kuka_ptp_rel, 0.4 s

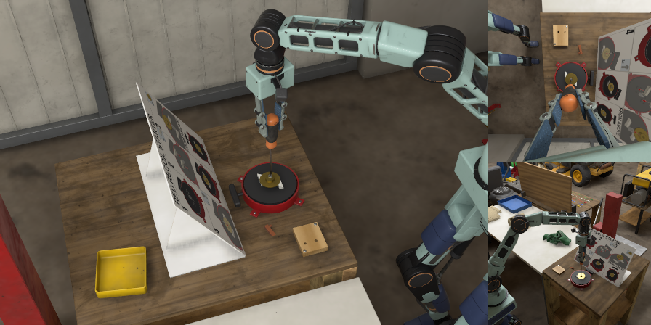R joints 0 37 -39 67 23 83 38, 561 -217 244, 0 0 -100, 96 29 0, 32. Torso joints 394. Base. Camera 886 922 1434, -14 -65 -75, -97 26 -4

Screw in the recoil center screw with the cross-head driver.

PTP_REL {A1 6.29, A2 -1.27, A3 11.18, A4 -1.53, A5 -6.27, A6 -0.93, A7 -46.32}
GRIP(22.7)
